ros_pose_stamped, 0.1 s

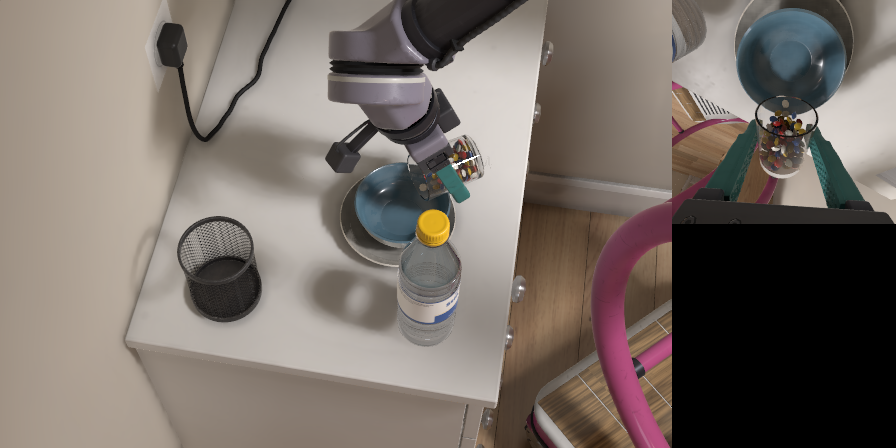R 476 401 939, -6 -35 -94, 98 -19 0, 53. Camera -31 846 1933, 45 -26 -86, -56 -83 -4
pose: {position: {x: 0.4756, y: 0.4007, z: 0.9387}, orientation: {x: 0.757, y: 0.628, z: -0.138, w: 0.116}}
gripper: {position: 0.0533}

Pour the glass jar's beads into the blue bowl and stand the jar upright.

pose: {position: {x: 0.4754, y: 0.4042, z: 0.9401}, orientation: {x: 0.747, y: 0.619, z: -0.186, w: 0.158}}
gripper: {position: 0.0434}
